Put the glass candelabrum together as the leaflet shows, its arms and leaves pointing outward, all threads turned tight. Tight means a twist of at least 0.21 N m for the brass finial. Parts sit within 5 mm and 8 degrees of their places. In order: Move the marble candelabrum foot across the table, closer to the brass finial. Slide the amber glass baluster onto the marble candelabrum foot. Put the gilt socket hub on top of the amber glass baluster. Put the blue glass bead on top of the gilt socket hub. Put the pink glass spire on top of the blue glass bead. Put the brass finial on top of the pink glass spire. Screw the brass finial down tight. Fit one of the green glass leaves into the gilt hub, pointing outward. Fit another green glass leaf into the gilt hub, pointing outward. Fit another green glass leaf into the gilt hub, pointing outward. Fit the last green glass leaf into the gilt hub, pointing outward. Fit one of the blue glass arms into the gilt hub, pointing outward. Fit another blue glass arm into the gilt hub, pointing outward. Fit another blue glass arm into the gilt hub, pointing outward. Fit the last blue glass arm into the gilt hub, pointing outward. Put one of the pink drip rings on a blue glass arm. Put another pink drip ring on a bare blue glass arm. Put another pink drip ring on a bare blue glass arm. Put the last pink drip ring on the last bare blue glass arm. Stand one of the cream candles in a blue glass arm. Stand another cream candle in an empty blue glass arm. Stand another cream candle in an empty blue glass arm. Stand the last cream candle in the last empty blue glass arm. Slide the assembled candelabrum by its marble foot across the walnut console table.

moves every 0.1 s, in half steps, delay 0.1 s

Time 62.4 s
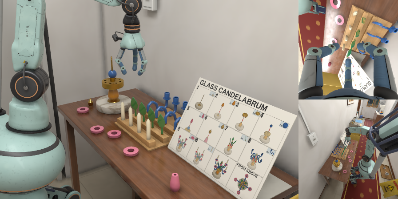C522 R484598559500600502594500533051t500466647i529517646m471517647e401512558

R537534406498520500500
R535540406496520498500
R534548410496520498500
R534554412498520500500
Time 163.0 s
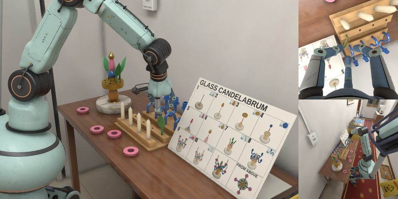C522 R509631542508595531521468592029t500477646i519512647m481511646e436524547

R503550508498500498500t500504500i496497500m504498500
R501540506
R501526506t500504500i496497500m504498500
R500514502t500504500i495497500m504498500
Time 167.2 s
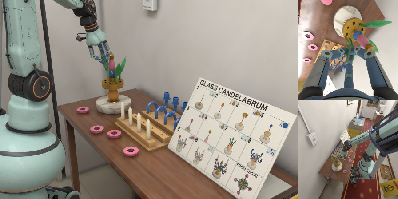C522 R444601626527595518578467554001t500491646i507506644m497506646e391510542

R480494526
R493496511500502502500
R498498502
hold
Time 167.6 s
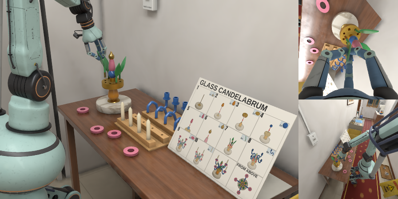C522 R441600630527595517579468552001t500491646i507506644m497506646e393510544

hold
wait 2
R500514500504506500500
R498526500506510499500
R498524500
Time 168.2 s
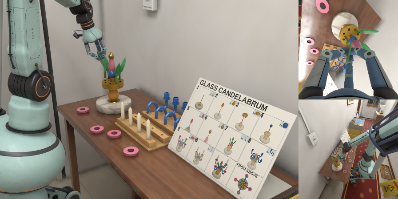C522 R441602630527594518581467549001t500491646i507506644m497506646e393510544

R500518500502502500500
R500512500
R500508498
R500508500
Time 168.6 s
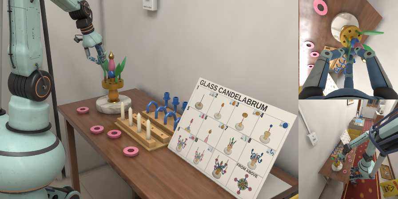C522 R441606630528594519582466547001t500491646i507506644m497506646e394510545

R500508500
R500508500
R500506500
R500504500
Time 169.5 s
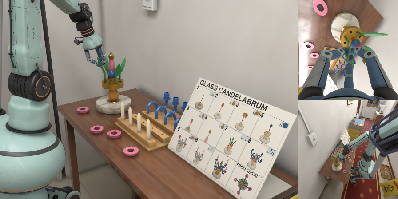C522 R441608630528594519582466547001t500491646i507506644m497506646e394510546

R500520500
R500518500t500515492i484490489m518487485
R500510500t500505498i494496497m507495496
Rt500499500i501500500m499500500
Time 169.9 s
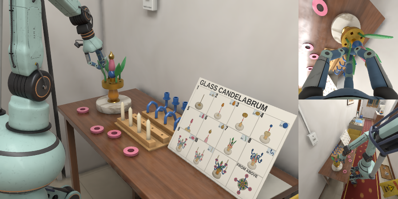C522 R441612630528594519582466547001t500491646i507506644m496506646e395511548

Rt500497500i503502500m497502500
Rt500496499i504502499m496502499
R500502500t500490500i508504501m489505500
Ri507503502m488504501
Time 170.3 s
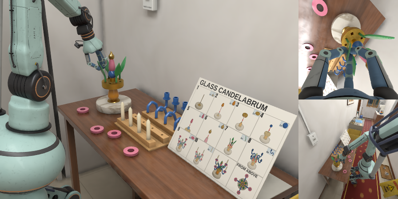C522 R441612630528594519582466547009t500486646i510508644m493508645e395511548

Rt500494500i506502502m490502501
Rt500499500
Ri502501501
hold
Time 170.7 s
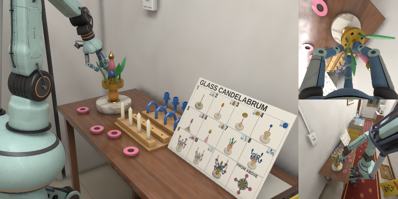C522 R441612630528594519582466547025t500479646i517510646m482510646e395511548

hold
R496474496
R491448495
R491432493
R499426492
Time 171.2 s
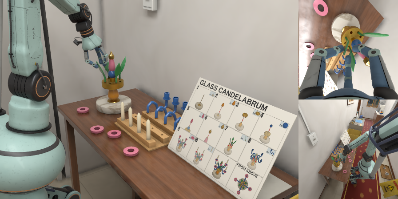C522 R440607629528594519582466547026t500479646i518511646m482510647e394510544

R529438489496502504500
R563456488495504509500t500494500i506503500m495503500
R589476488495504509500t500490500i509505500m491505500
R601494487495504509500
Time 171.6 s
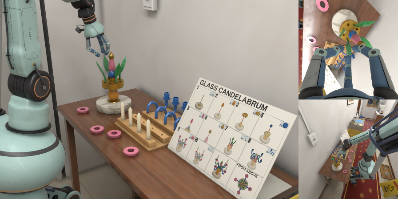C522 R449593627524596517583471547031t500476646i520512646m480512646e391510545

R605506486493504511500m495503500
R607514486493504511500
R605526486493506509500
R599536487493506509500
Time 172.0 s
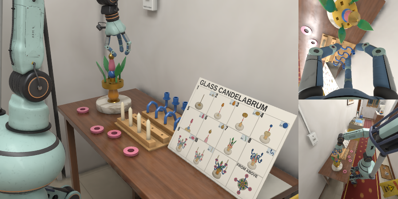C522 R469594624517598513586479546045t500469646i526515646m473515647e398512557

R595548487495504509500
R589560488495504509500
R583570488493506509500
R577574491493504509500
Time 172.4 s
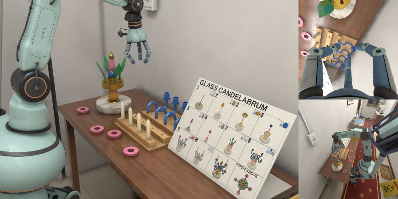C522 R492606621509599507590489543046t500469646i526516646m473515647e420520571

R575576491493504509500
R575576489495504507500
R573574489495504507500
R570570492495504507500
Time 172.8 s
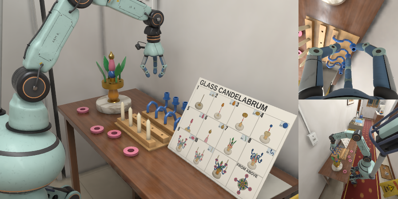C522 R506620619502600502591497541046t500469646i526516646m473515647e433529577

R554554495495504507500
R536536495
R520518498
R508508499500500500500
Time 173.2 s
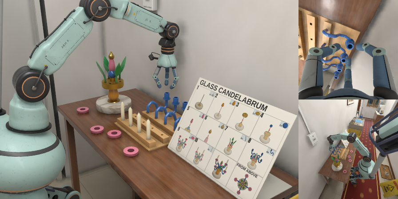C522 R519632617497600498592503538046t500469646i526516646m473515647e447542581

hold
hold
hold
R498516502
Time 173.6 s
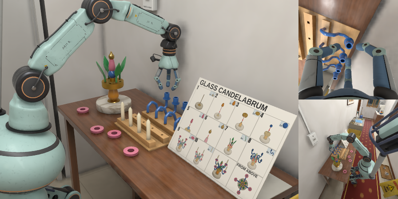C522 R519633617497600498592504538046t500469646i526516646m473515647e448542582

R498532504502500498500
R498542504
R498542502t500504500i496497500m504498500
R500534502
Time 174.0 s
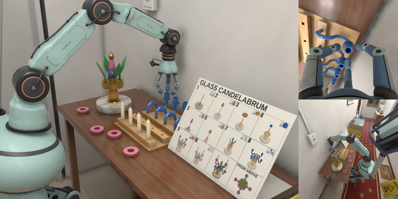C522 R519641618498600499592503538044t500470646i526515646m474515647e449544583

R500522500t500504500m504498500
R500510500t500504500i496498500m504498500
R500504500t500504500i496498500m504498500
R500502500t500504500i496498500m504497500
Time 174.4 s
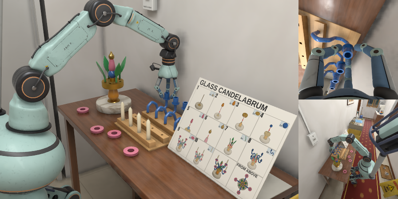C522 R519644618498600499592502538033t500475646i521512647m479512647e450545583

Rt500504500i496498500m504497500
Rt500504500i496498500m504497500
Rt500504500i496498500m504498500
Rt500504500i496497500m505498500
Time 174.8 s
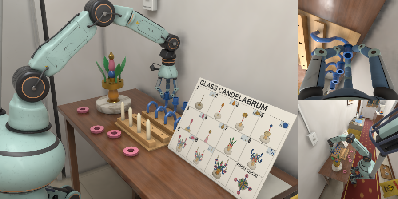C522 R519644618498600499592502538023t500480647i516510647m483509647e450545583

Rt500499500i496497500m505498500
R500502500t500503499i496498498m504497498
Rt500510495i487493492m513492492
Rt500518491i479488486m521488486
Rt500519490i477487485m523487484
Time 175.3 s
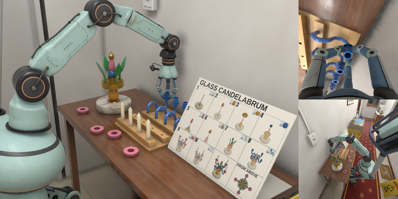C522 R519644618498600499592502538019t500481646i514508646m485508646e450545583

Rm523487485
Ri478487486
R500496500
R500480500
R500462500
R498452502
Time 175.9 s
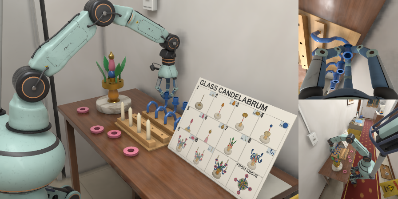C522 R519643618498600499592502538018t500482646i514508646m485508646e449545583

R493452507
R472454519
R455454532500506500500
R449446533498522500500
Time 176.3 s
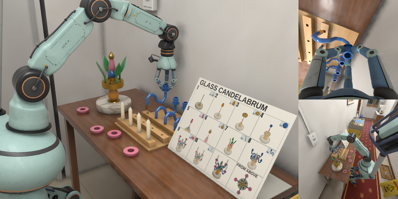C522 R516633620498600499592502539018t500482646i514508646m485508646e445540582

R456434528498540502500
R464424521500554502500
R469422517500562502500
R469420515498566502500
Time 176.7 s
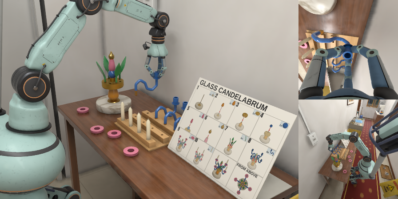C522 R506619626498600500599502512018t500482646i514508646m486508646e437533581

R467424517498564502500
R453454516500548502500
R441484516500530502500
R447504513500514502500
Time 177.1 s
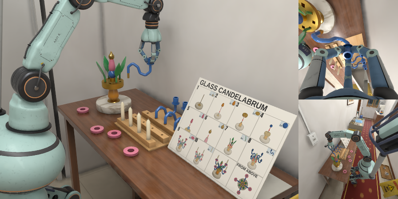C522 R498605629497600501595503469018t500482646i514508646m486508646e430528579

R461512510
R478510506
R490504501
hold
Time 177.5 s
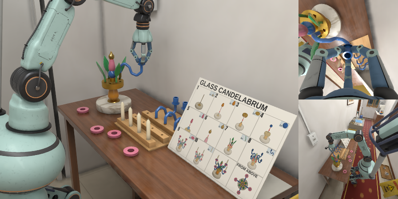C522 R489606632496600501593504463018t500482646i514508646m486508646e425525578

R500500500
hold
hold
hold
R500506498500502500500
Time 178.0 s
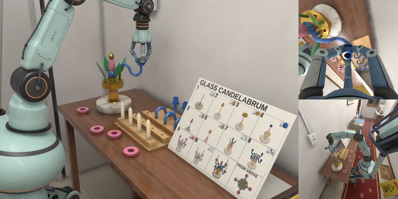C522 R489606631496600501593504463018t500482646i514508646m486508646e425525578

R499514494498506500500m522486486
R499514494498506500500
R502512496500506500500
R502508496
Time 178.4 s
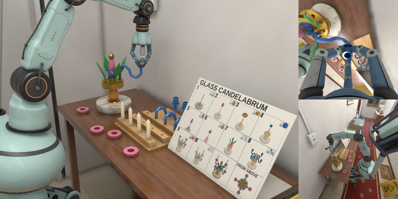C522 R489609631496600501591504459018t500482646i514508646m485508646e425525578

hold
hold
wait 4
R500502500
R500506500500498500500
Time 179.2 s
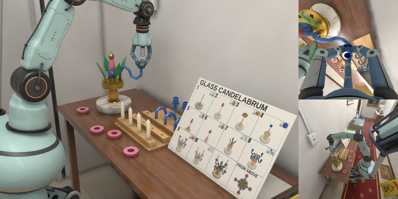C522 R489610630496600501591504459018t500482646i514508646m485508646e425525578

R500508500
R498508500
R498508500
R500508500
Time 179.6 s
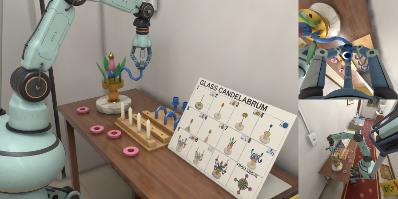C522 R489611630496600501591504459018t500482646i514508646m485508646e425525578

R502508500
R500506500
R500504500
hold
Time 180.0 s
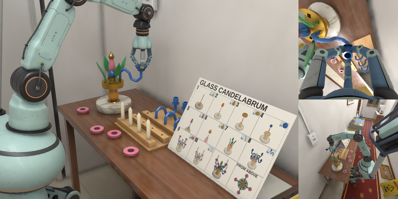C522 R489613630496600501591504459018t500482646i514508646m485508646e426525579

hold
hold
R498506500
R498512500500500498500
R498516500
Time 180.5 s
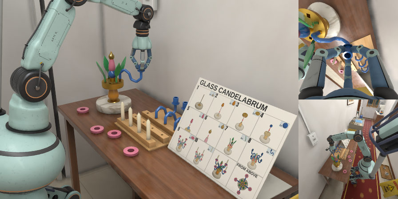C522 R489615630497600501591503459018t500482646i514508646m485508646e426525579

R500514500500502498500
R500508500
R500502500500500500500
hold
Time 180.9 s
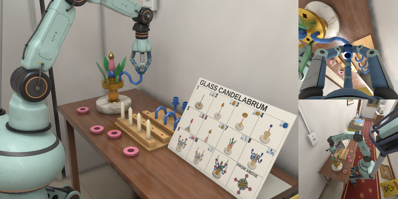C522 R489617630497600501591503459018t500482646i514508646m485508646e426525579

hold
Rt500510496i489493494m511493494
Rt500499500i499500500m501500500
Rt500498500i502501500m498501500
R498502500t500496500i503502500m497502500
Rt500490500i510506500m490505500
Ri511507500m489506500
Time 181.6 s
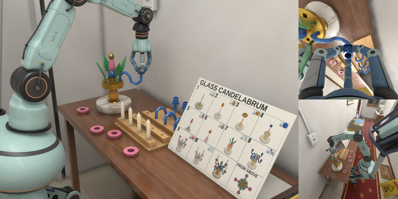C522 R489617630497600501591503459025t500478646i517510646m483510646e426525579

Ri509505500m492505500
Ri503502500m497502500
hold
hold
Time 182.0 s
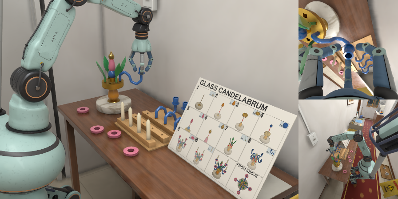C522 R489617630497600501591503459044t500470646i526515646m474515646e426525579

R500476500
R502452500
R506438495500498500500
R515438489500492500500
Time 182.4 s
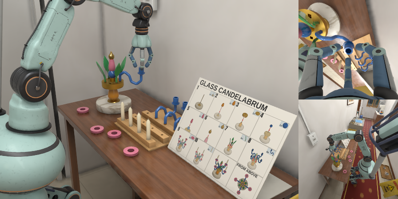C522 R489608630498600501591502459044t500470646i526515646m474515646e424524578

R542458472500480500500
R566490456500468500500
R572526449498462502500
R568550452498460500500t500499500i501500500m499501500
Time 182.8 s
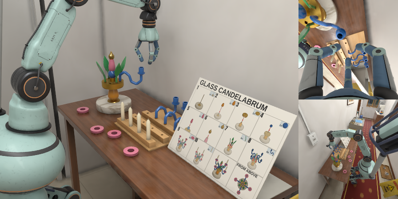C522 R501605622497600500598503479044t500470646i526515646m474515646e430527577

R564562456500460500500
R562564456500460500500
R560566456500462500500
R560566458500462500500
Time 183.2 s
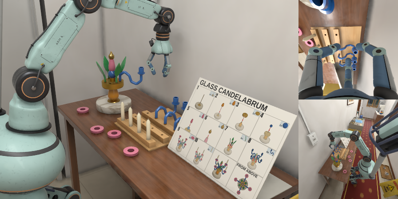C522 R515619612497600499599504509046t500469646i527515646m473516647e441534577

R557562461500464500500
R553558463500466498500
R541544470500472498500
R528530479500482498500
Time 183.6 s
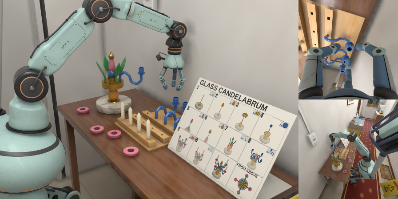C522 R526631604497600498594504534046t500469646i527515646m473516647e451542576

R515516491500492500500
R506506495500496500500
hold
R500500500
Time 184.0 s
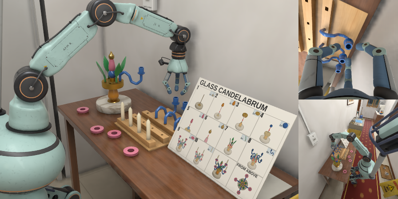C522 R528633603497600498592504538046t500469646i527515646m473516647e452544576

hold
hold
hold
R498514500
R498532500502500498500
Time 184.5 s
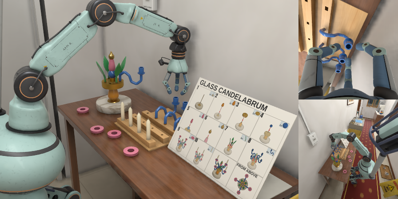C522 R528634603497600498592503538046t500469646i527515646m473516647e453544576

R500542500
R500540500t500504500i496498500m504497500
R500532500
R500520500m504498500
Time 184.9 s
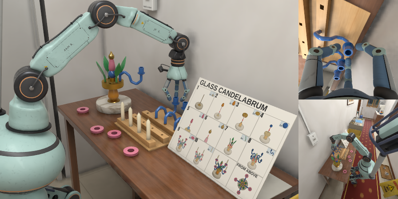C522 R528643603498600499593502538040t500472646i525514646m476514647e454546577

R500510500t500504500i496498500m504498500
Ri496498500m504498500
Rt500504500m504498500
R500500500t500504500i496498500m504498500
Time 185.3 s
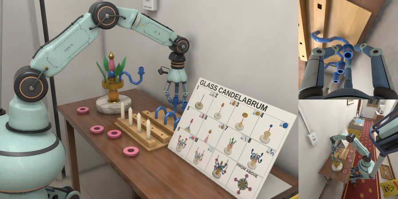C522 R528644603498600499592502538032t500475646i521512646m479512647e454547577

Ri496498500m504498500
Rt500504500m504497500
R500502500t500504500i496498500m504497500
Ri496498500m504497500
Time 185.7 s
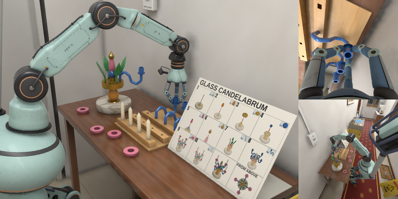C522 R528644603498600499592502538023t500480646i517510646m484509647e454547577

Rt500499500i496498500m500500499
Rt500504499i495497498m506496497
Rt500511495i487492492m515491491
Rt500517492i481488487m522488487
Rt500513494i485491491m518490490
hold
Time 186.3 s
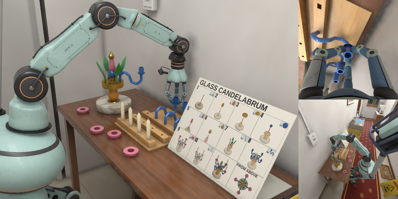C522 R528644603498600499593502538019t500482646i514508646m485508646e454547577

R500496500
R500480500
R500462500
R498452502t500515493i483490490m519490489
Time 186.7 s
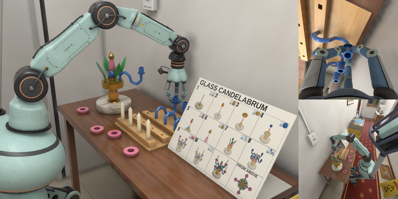C522 R528642603498600499593502538019t500481646i515508646m485508646e453545577

R491450507t500517492i481489488m521488487
R470454521500498500500t500515493i483490490m519489489
R453454535t500514493i484491490m517490490
R447444539500496500500t500516492i482490489m519488488
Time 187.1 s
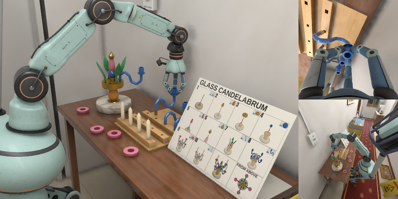C522 R525633605498600499592502538018t500482646i515508646m486508646e449541577

R451432535500494500500t500518491i479489487m521487487
R455420532500490502500t500518490i478488486m522487485
R459414530500488502500
R463414530500488502500
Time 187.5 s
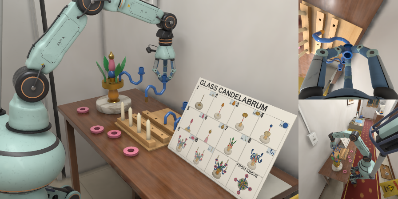C522 R514618613499600499590501543018t500482646i514508646m486508646e439533577

R463412530498488500500
R461412530498488500500
R461414530500488502500
R460416528500488502500
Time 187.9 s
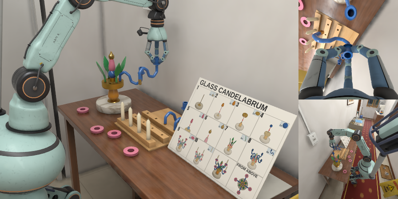C522 R505597620500600498585501552018t500482646i515508646m486508646e430526576

R461414530500488502500
R461414530500488502500
R463414530498488502500m521486486
R462414528498488500500
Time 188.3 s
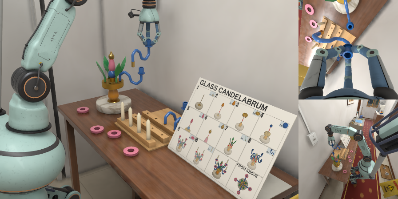C522 R497580625499600498581502559018t500482646i515508646m486508646e426525577

R461414530500488500500
R459416532500488502500
R459420536500486502500
R456436548500484502500
